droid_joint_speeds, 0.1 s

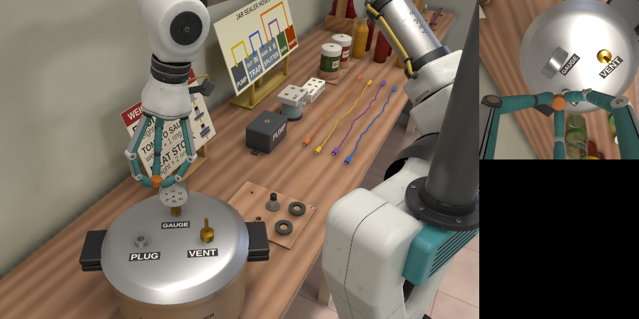R joints 128 12 -103 97 -59 70 107, 407 158 327, 9 19 -98, -89 45 1, 16, tips 0 -15 198, 12 7 198, -13 8 198. Torso joints 341. Camera -148 408 822, 62 -49 -61, -62 -78 0

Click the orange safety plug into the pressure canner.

[-0.14, -0.60, -0.12, -0.57, 0.12, 0.24, -0.06, 0.99, 0.000, 0.000, 0.000, -0.005, -0.011, -0.003, 0.000, 0.000, 0.000, 0.000]
